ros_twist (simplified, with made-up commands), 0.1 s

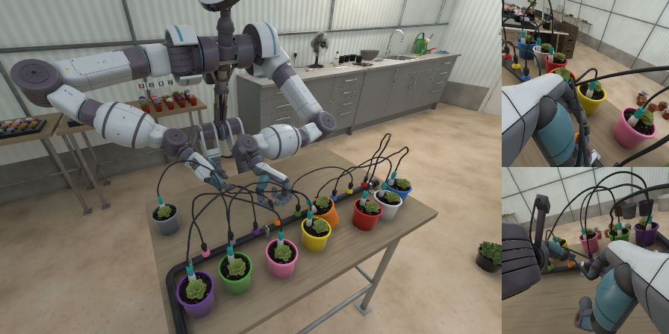R 478 -194 122, 15 70 -70, 98 -21 0, 20, tips 24 36 133, 25 98 141, 9 54 93. L 668 -101 97, 62 -38 -69, -51 -86 1, 5, tips 17 -34 136, 29 -64 129, 9 -56 79. Base. Camera 1145 -427 637, -75 37 -54, 46 89 -3

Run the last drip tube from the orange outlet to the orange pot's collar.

right_twist: {linear: {x: -0.081, y: -0.072, z: -0.025}, angular: {x: -0.06, y: 0.02, z: -0.40}}
right_gripper: {position: 0.008}
right_thumb: {thumb_x: 0.000, thumb_y: 0.000, thumb_z: 0.000}
right_index: {index_x: 0.003, index_y: -0.029, index_z: -0.020}
right_middle: {middle_x: 0.000, middle_y: 0.000, middle_z: 0.000}
left_twist: {linear: {x: -0.002, y: -0.002, z: -0.045}, angular: {x: 0.00, y: 0.00, z: 0.00}}
left_gripper: {position: 0.000}
left_thumb: {thumb_x: 0.001, thumb_y: -0.005, thumb_z: -0.014}
left_index: {index_x: -0.004, index_y: -0.011, index_z: 0.030}
left_middle: {middle_x: 0.000, middle_y: 0.000, middle_z: 0.000}
cmd_vel: {linear: {x: 0.000, y: 0.000}, angular: {z: 0.00}}
